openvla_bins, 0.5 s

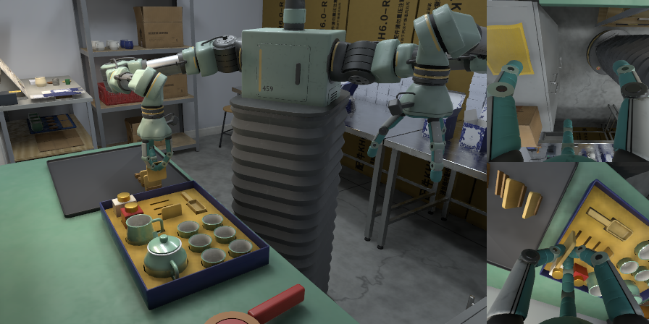R -252 11 1102, -2 92 39, 52 34 -78, 2, tips 0 -13 146, 5 4 145, -6 4 145. L 343 -8 755, 0 93 38, -88 -18 43, 142, tips 0 82 147, 71 -41 147, -71 -41 147. Base. Camera 1456, 0 -93 -38

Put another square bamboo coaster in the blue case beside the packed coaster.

155 173 88 128 128 128 0 128 128 128 128 128 128 128 128 128 129 129 128 128 128 128 255 128 128 128 128 128 128 128 128 128 128 128 128
